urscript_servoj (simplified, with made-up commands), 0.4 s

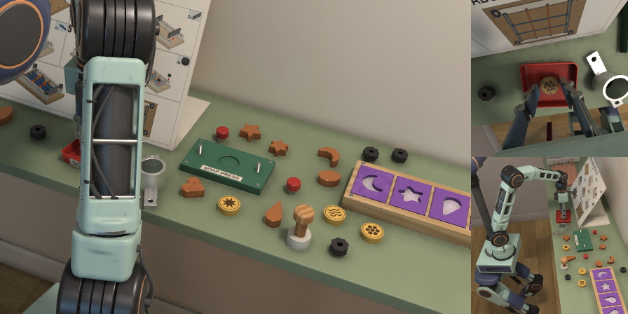R joints -27 20 18 101 -7 60 33, 382 312 967, 0 0 -100, 26 -97 0, 47. Torso joints 293. Camera -412 -400 1794, 70 36 -62, 51 -85 9
servoj([-0.4647, 0.3535, 0.3221, 1.7639, -0.1273, 1.0464, 0.5703])
rq_move(169)
set_torso([0.293])

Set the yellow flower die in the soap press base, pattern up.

servoj([-0.4021, 0.2469, 0.3119, 1.6949, -0.0796, 1.2122, 0.4965])
rq_move(147)
